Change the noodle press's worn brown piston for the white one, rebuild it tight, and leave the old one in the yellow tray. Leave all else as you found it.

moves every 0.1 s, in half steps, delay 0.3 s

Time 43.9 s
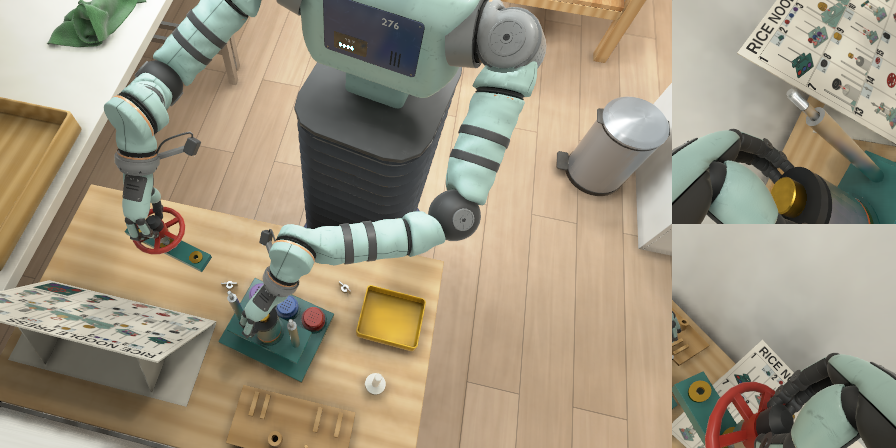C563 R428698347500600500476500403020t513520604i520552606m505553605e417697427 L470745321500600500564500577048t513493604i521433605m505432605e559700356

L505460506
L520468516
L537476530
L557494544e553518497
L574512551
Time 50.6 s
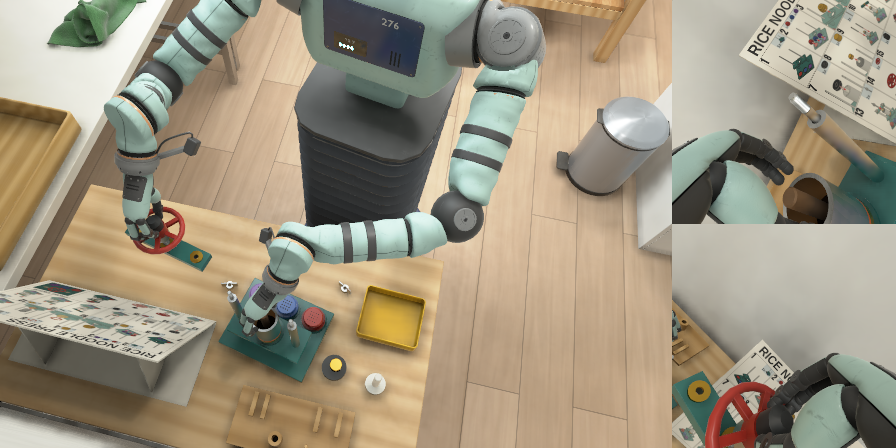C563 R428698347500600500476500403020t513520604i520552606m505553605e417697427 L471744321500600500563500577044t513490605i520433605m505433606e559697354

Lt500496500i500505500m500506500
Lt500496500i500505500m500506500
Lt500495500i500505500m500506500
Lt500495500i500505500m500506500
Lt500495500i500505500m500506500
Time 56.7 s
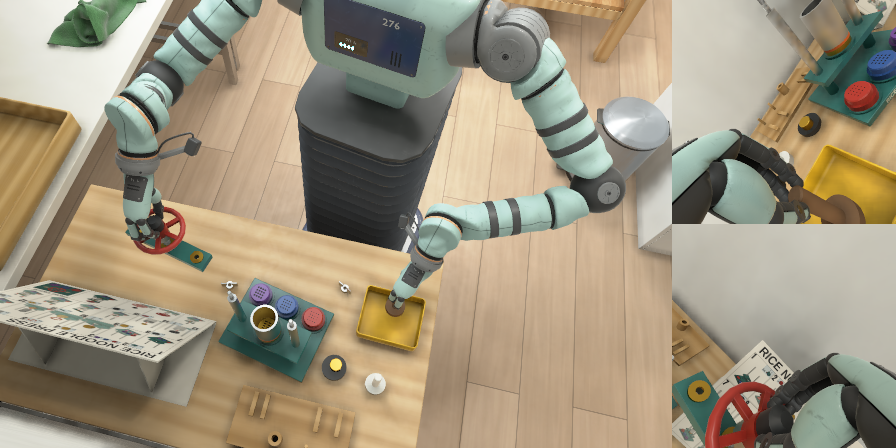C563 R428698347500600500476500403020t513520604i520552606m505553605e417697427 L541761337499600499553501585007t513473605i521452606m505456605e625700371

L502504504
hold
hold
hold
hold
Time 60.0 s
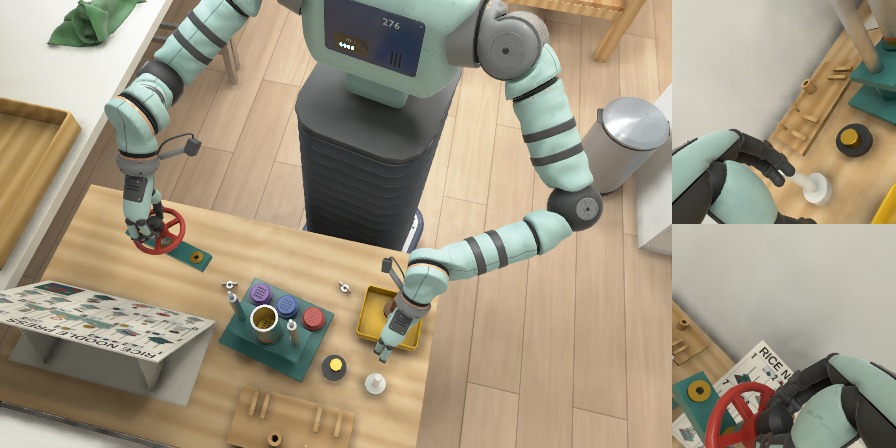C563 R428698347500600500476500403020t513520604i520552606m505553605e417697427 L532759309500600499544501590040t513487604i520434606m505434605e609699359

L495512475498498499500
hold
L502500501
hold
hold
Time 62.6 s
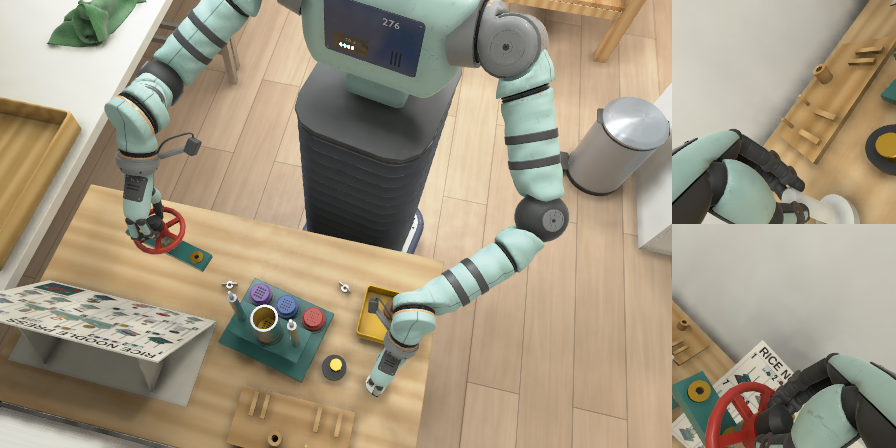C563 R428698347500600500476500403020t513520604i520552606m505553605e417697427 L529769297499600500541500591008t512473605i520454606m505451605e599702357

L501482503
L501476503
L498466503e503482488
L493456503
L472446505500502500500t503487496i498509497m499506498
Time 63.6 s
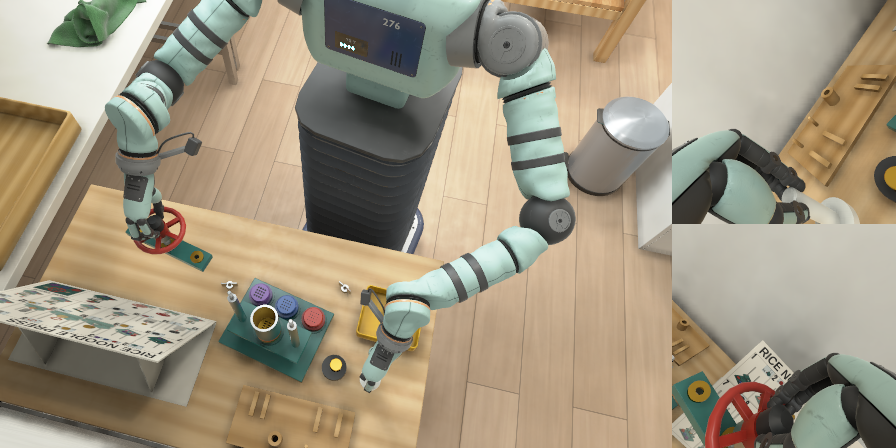C563 R428697347500600500476500403020t513520604i520552606m505553605e417697427 L522755297499600500543500590008t512473605i521454606m505451605e597697353

L418438507500512500500
L419440508500510500500
L421440513499510502500
L420440521499510502500
L423442532499510502500
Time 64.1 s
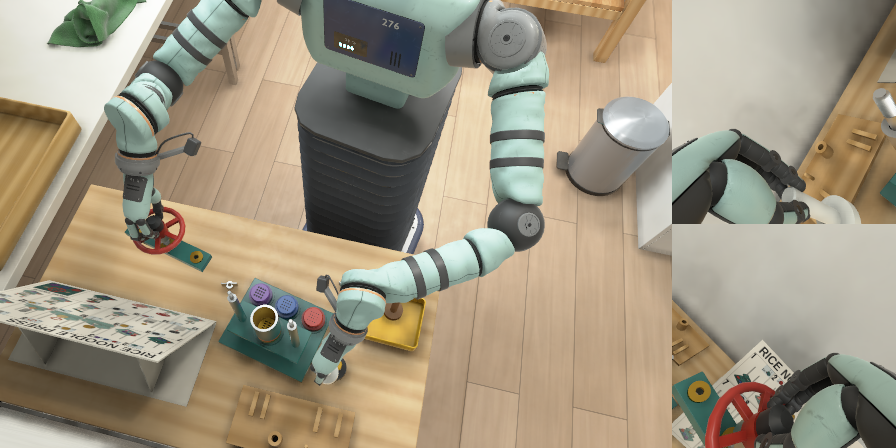C563 R428698347500600500476500403020t513520604i520552606m505553605e417697427 L499740298500600500551500586007t513473604i521455606m506451605e580691348

L429446544499510502500e442470499
L444456561500510500500
L459470574500508500500
L477486572499506502500
L491502562
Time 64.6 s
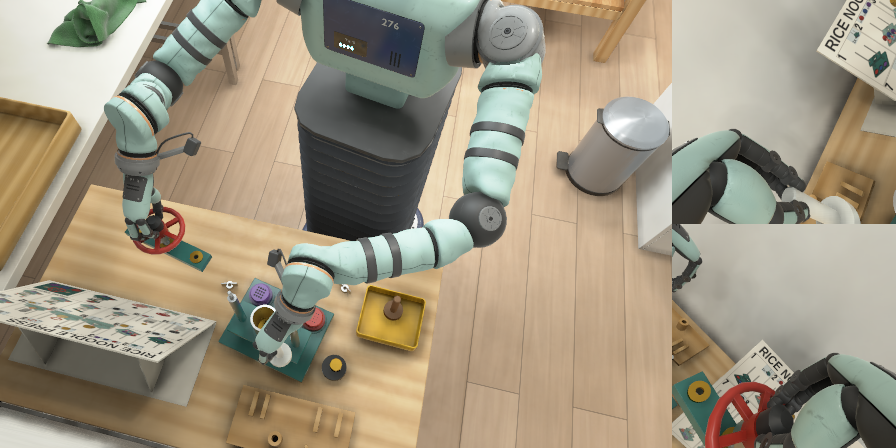C563 R428698347500600500476500403020t513520604i520552606m505553605e417697427 L477725304500600500559500581007t513473604i521455606m506451605e563684346

L501510542500502500500
L504512522
L505508511
hold
hold
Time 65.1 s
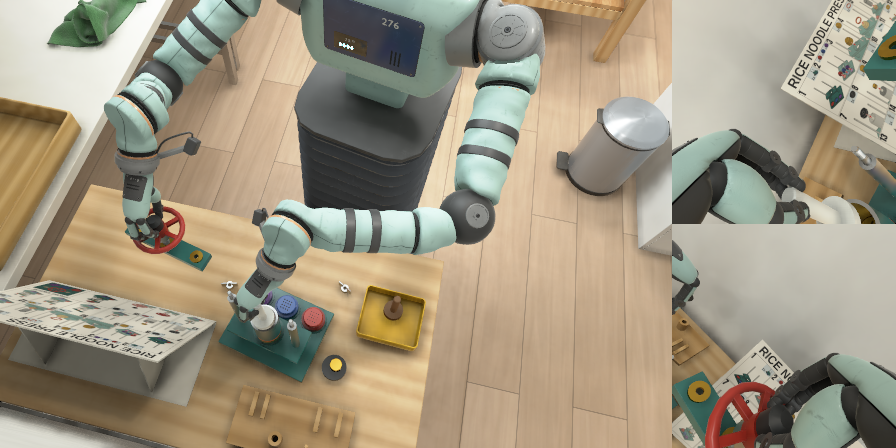C563 R428698347500600500476500403020t513520604i520552606m505553605e417697427 L470723321500600499563501578007t513473604i521455606m506451605e560686348

hold
Rt502519494i499488495
hold
L506496502
hold
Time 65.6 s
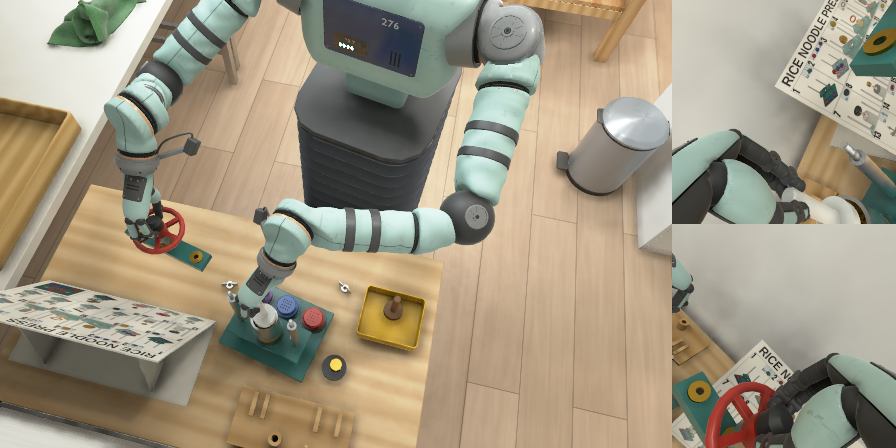C563 R428698347500600500476500403020t513520604i520552606m505553605e417697427 L470725321500600500563500578007t513473604i521455606m506451605e560686348

hold
hold
Lt503485496
hold
hold
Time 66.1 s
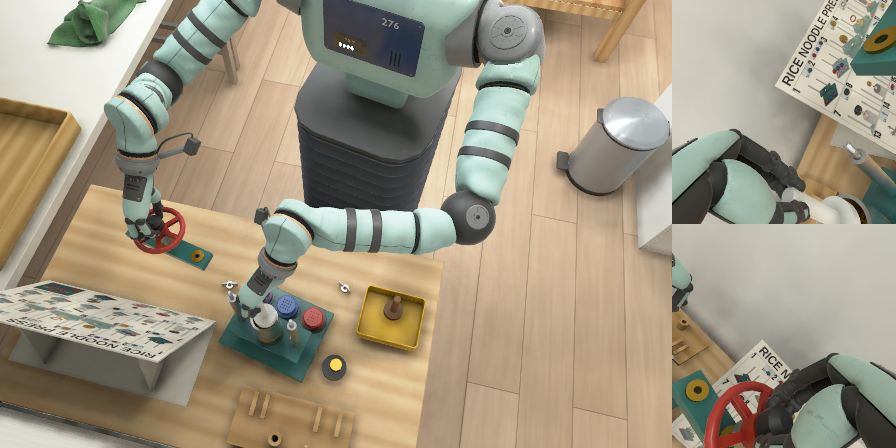C563 R428698347500600500476500403020t513519604i521551605m505552605e417697427 L471725321500600500563500578007t513473604i521455606m506451605e560686348

L505500503501500503500
L504504505500500507500
L504504505
L505504503
L503506502
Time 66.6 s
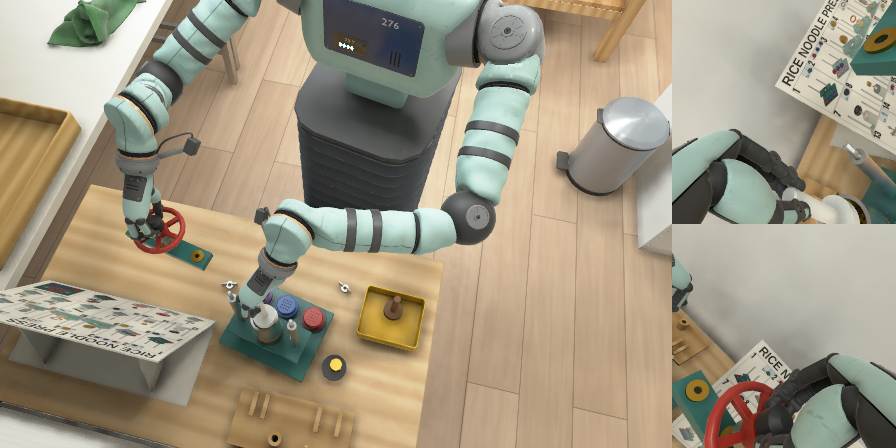C563 R428698347500600500476500403020t513519604i521551605m505552605e417697427 L471725321499600500563501578007t514473605i521454606m506451605e561687348

L501506503
L503506502
L503508502
L503520502
L503534502
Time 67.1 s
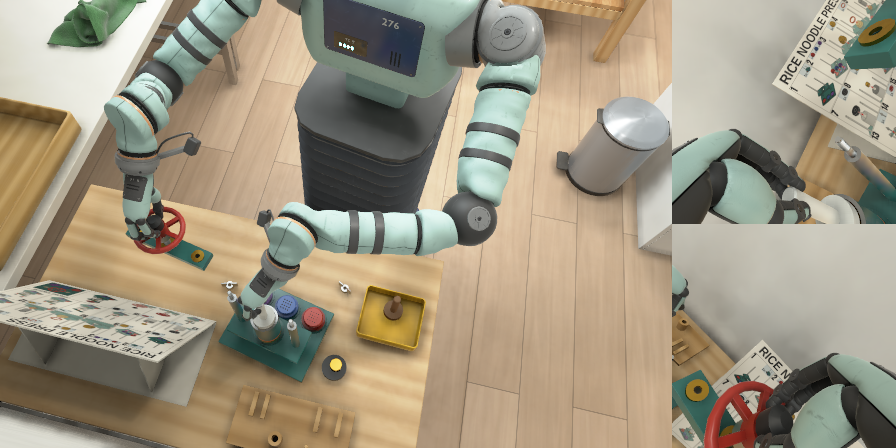C563 R428698347500600500476500403020t513519604i521551605m505552605e417697427 L471728322497600500563502578007t514473605i521454606m506451605e562689349

L505542503
Rt503520494i497490496 L505542503
L503538502
L503532502
L503520502
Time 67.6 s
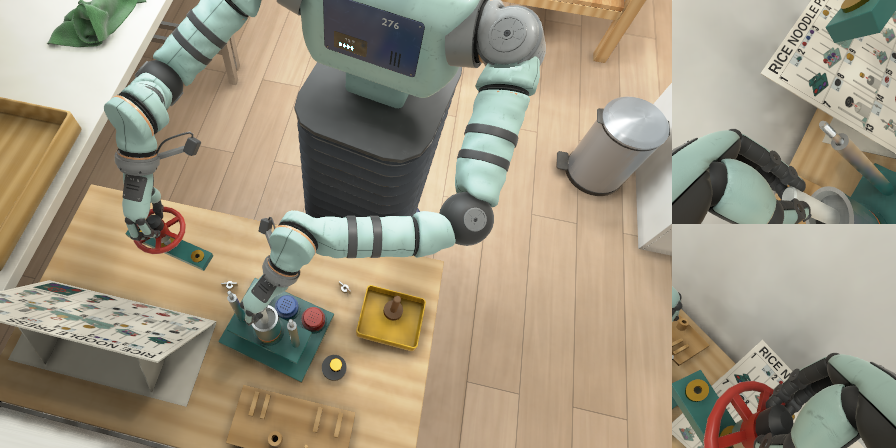C563 R428698347500600500476500403020t513519604i521551605m505552605e417697427 L471736322497600500563502578007t514473605i521454606m506451605e562692350

L503510502
L503502502
hold
hold
hold
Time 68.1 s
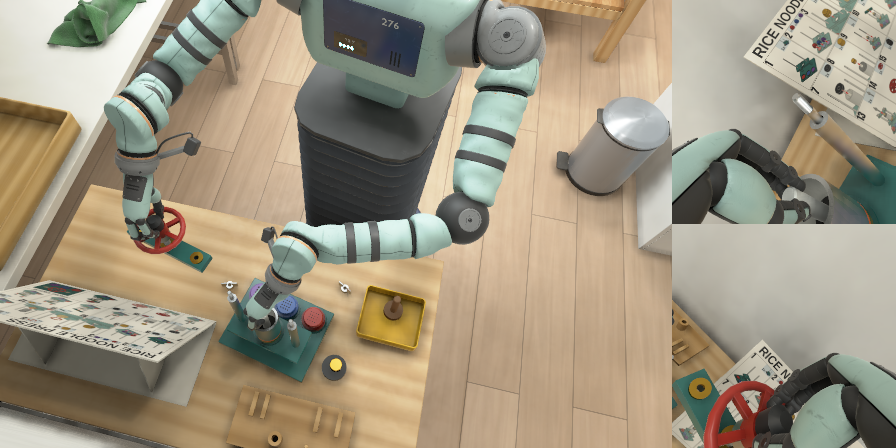C563 R428698347500600500476500403020t514519604i520551605m505552605e417697427 L471744322497600500563502578007t514473605i521454606m506451605e561696353

hold
L503496502
Lt501491497i498505498m499504498
Lt500498500i500501500m500501500
Rt500520495i498489496 Lt500501500i500499500m500499500
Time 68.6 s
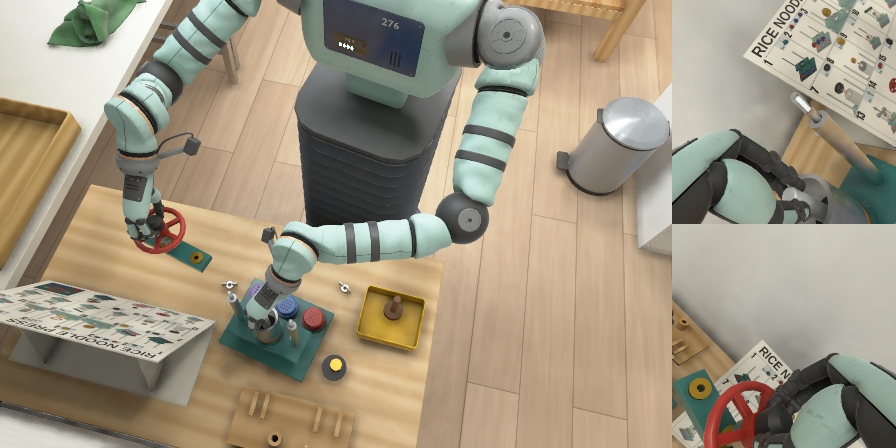C563 R428698347500600500476500403020t514519604i520551605m505552605e417697427 L471744322497600500563502578007t514473605i521454606m506451605e561696353

Lt500501500i500499500m500498500
L503498502t500502500i500498500m500498500
Lt500502500i500498500m500497500
Lt500506500i499490499m500493500
Lt500510500i499485499m500488500
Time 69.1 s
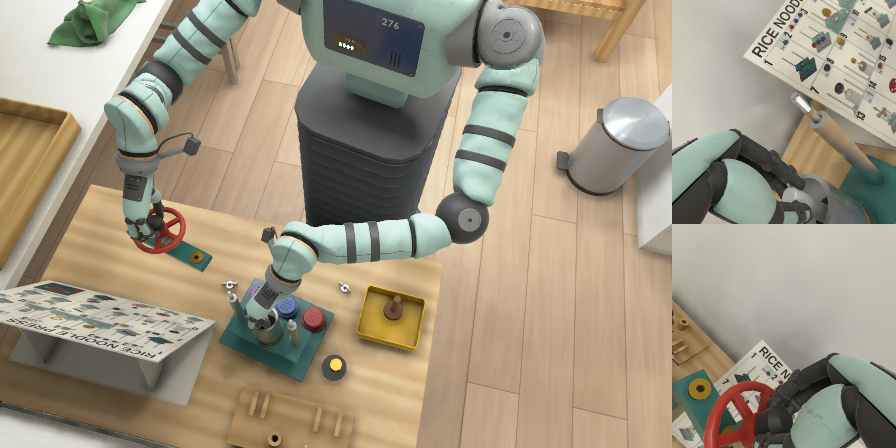C563 R428698347500600500476500403020t513519605i521551605m505552605e417697427 L471744322497600500563502578011t514475605i522453606m506450606e561696353

Lt500514499i500483499m500485500
Rt502521494 Lt499516499i499482499m500483499
Lt499511500i499488500m500489500
Lt500506500m500494500
hold
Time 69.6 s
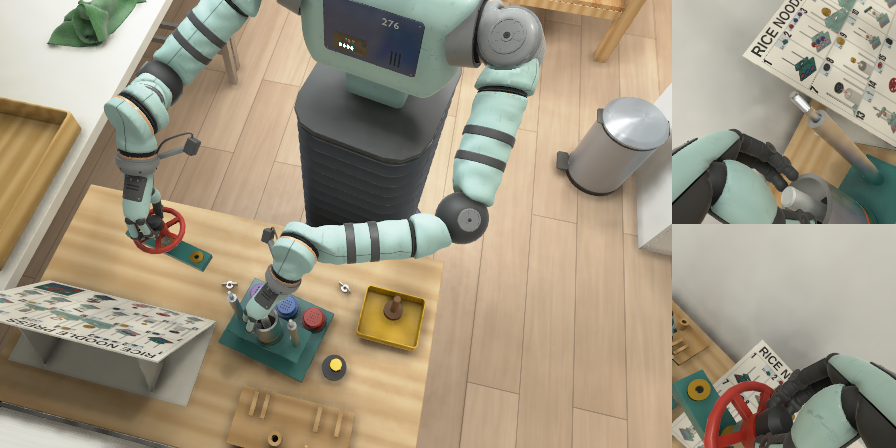C563 R428698347500600500476500403020t513519605i521551605m505552605e417697427 L471744322497600500563502578034t513484605i521438606m506438606e561696353

hold
hold
hold
L503488502
L503466502
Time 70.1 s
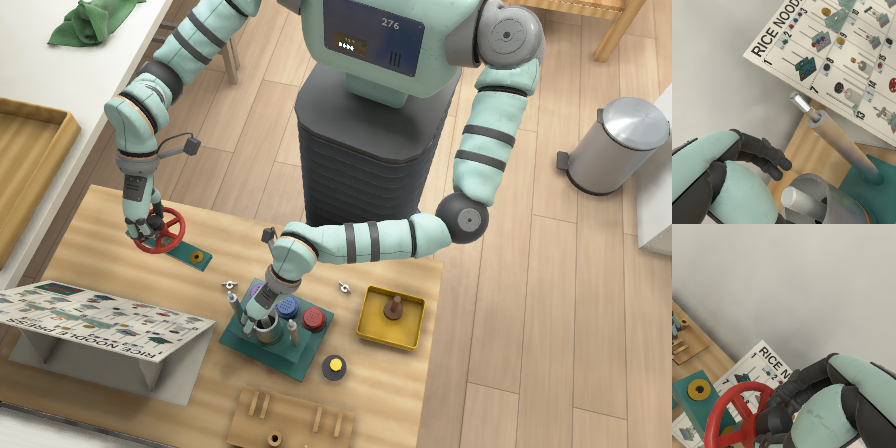C563 R428698347500600500476500403020t513519605i521551605m505552605e417697427 L471744322497600500563502578056t513495605i520426606m506427605e561696353

L517448497
L546444483e540474474
L570452468
L588476461
L593504457501502498500
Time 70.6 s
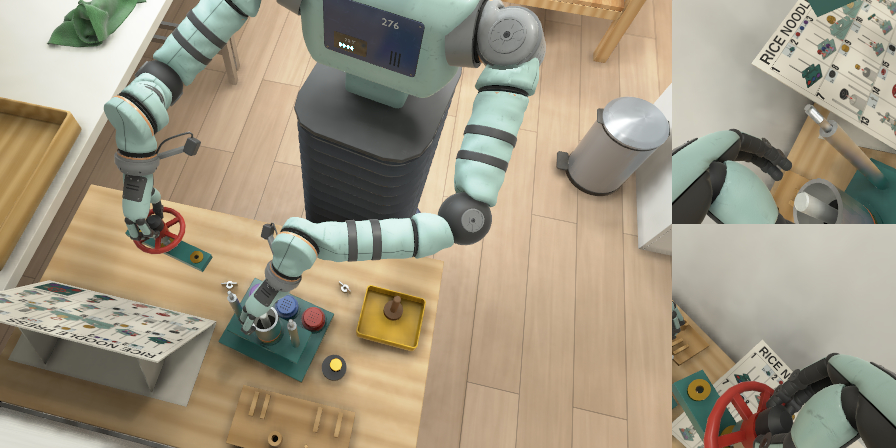C563 R427698347500600500476500403020t513519605i521551605m505552605e417697427 L472738321497600500563502578056t513495605i520426606m506427605e563694351

L587534458
L575560464499500497500
L560578473
L545590480499500497500
L532596488
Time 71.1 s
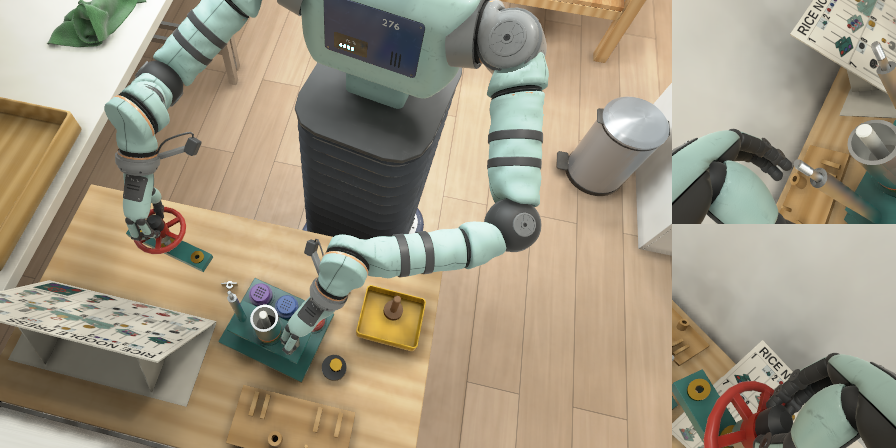C563 R428697347500600500476500403020t513519605i521551605m505552605e417698427 L495738309497600500564502577056t513495605i520426606m506427605e585693348

L523596494501500498500
L517596500
L513586502498500499500e473526518
L508564503
L502540504
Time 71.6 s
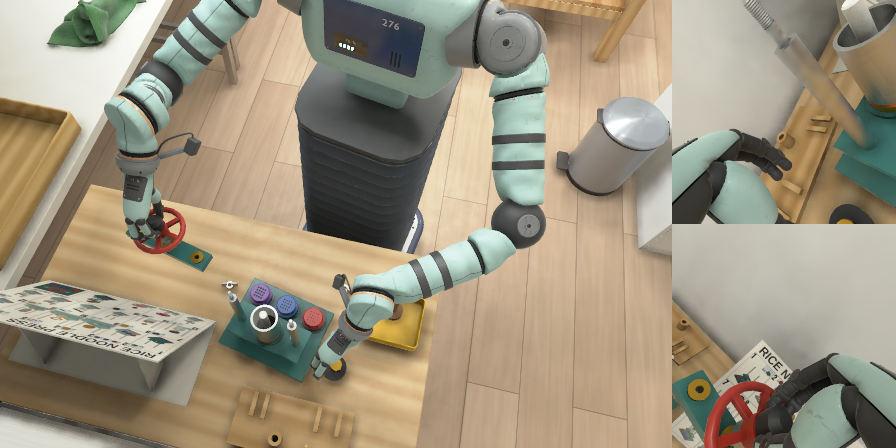C563 R428698347500600500476500403020t513519605i521551605m505552605e417697427 L505762305499600501564500577056t513495605i520426606m506427605e586700353

L501516506
L502500504
hold
hold
L502496501
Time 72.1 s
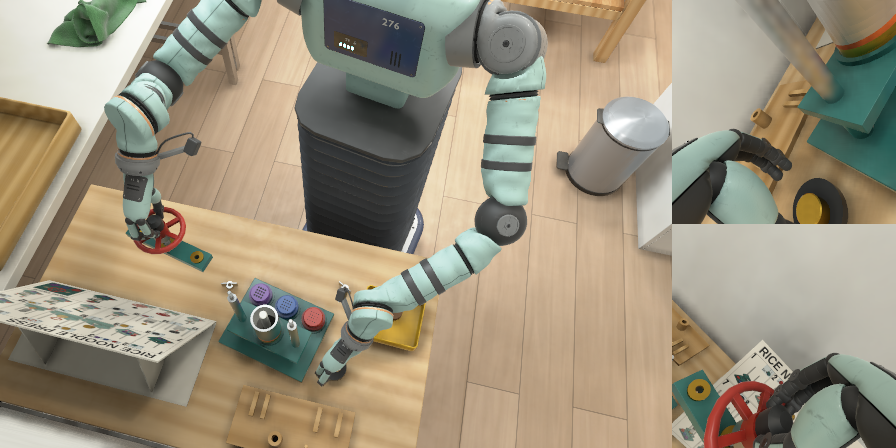C563 R428698347500600500476500403020t513519605i521551605m505552605e417697427 L506778305500600500564500577056t513495605i520426606m506427605e581705357

Lt500499500i500501500m500502500
L504504505t500496500i500504500m500505500
L507514507
L508516506t500496500i500504500m500505500
L505512503t499496500i500505500m500505500
Lm500505500
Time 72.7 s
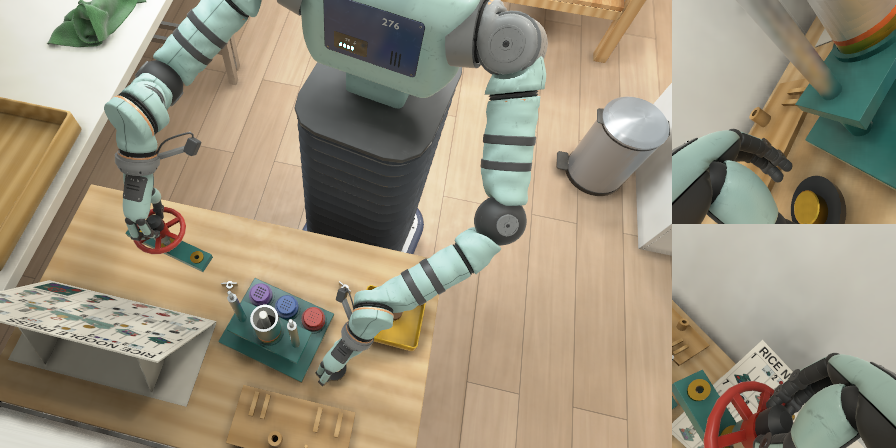C563 R428698347500600500476500403020t513519605i521551605m505552605e417697427 L507780306500600500564500577050t513493605i520429606m506430605e581706357

L501498503t500496500i500505500m500505500
Lt500496500i500505500m500506500
Lt500496500i500506500m500506500
Lt500496500i500506500m500506500
Lt500495500i500506500m500506500
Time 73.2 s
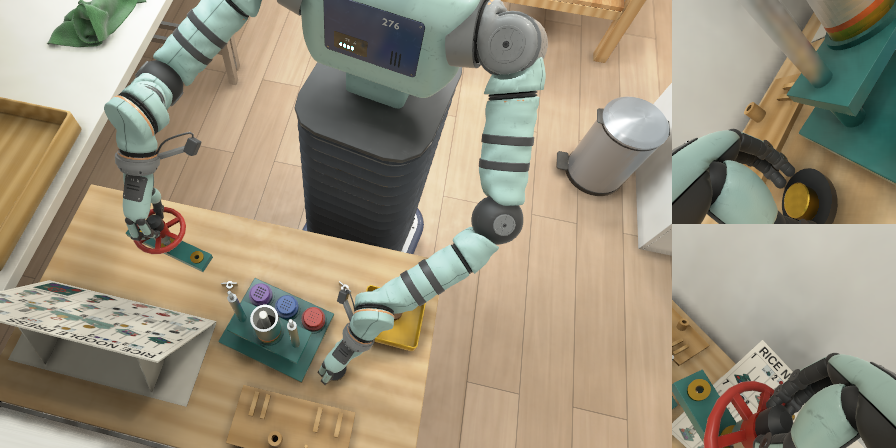C563 R428698347500600500476500403020t513519605i521551605m505552605e417697427 L507782306500600500564500577038t513487605i520436606m506438606e580707358

L502500504t500495500i500506500m500506500
L502504504t500495500i500506500m500506500
Lt500494500i500506500m500506500
L503498502t500499500i500506500m500500499
Lt500494499i500503499m500503498
